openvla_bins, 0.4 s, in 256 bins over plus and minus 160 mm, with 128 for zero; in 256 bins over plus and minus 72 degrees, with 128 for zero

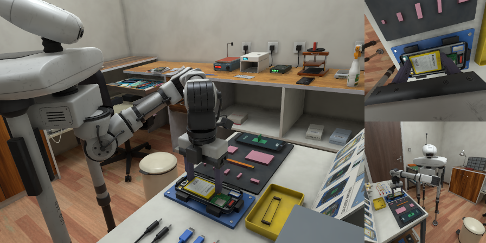R 55 151 633, 7 92 39, 78 19 -59, 73. Base. Camera 419, -9 -92 -38

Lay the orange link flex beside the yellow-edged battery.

128 125 127 128 127 128 182 128 128 128
